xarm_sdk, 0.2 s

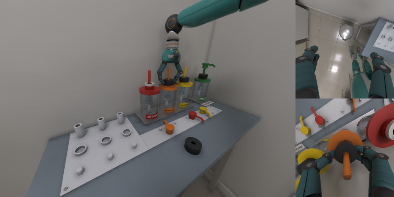R 452 -494 173, 0 0 -100, 62 79 0, 44, tips 0 -30 145, 12 33 147, -12 30 146. L 490 290 369, 0 0 -100, 0 -100 0, 126, tips 0 75 145, 12 -74 147, -12 -74 147. Base. Head -45 24. Camera 174 -65 296, 65 -64 -41, -70 -71 0
right.set_servo_cartesian([452.3, -493.7, 173.1, -179.9, 0.2, 141.8])
right.set_gripper_position(296)
right.move_thumb(0.0, -29.6, 144.8)
right.move_index(11.5, 32.5, 146.6)
right.move_middle(-11.5, 30.4, 146.2)
left.set_servo_cartesian([489.9, 289.7, 369.0, -179.9, 0.0, 0.0])
left.set_gripper_position(850)
left.move_thumb(0.0, 75.1, 145.4)
left.move_index(11.5, -74.1, 146.5)
left.move_middle(-11.5, -74.1, 146.5)
base.move(0.0, 0.0, 0.0)
head.move(-44.6, 23.9)

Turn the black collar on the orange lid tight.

right.set_servo_cartesian([451.5, -493.3, 173.6, -179.8, 0.2, 141.2])
right.set_gripper_position(194)
right.move_thumb(0.0, -10.5, 138.8)
right.move_index(11.5, 15.5, 142.6)
right.move_middle(-11.5, 14.9, 142.7)
left.set_servo_cartesian([489.6, 289.9, 369.2, -179.9, 0.0, 0.0])
base.move(-0.1, 0.0, 0.0)
head.move(-44.5, 24.0)
